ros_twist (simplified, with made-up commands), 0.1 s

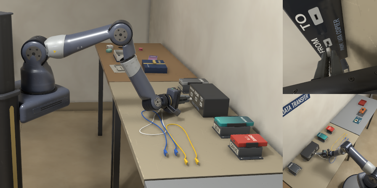R 529 -496 56, 95 -31 -10, -7 9 -99, 8. Base. Camera -1223 -1277 696, 82 48 -31, 52 -85 5

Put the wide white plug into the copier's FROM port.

twist: {linear: {x: 0.014, y: -0.024, z: -0.008}, angular: {x: 0.00, y: 0.00, z: 0.00}}
gripper: {position: 0.000}
cmd_vel: {linear: {x: 0.000, y: 0.000}, angular: {z: 0.00}}
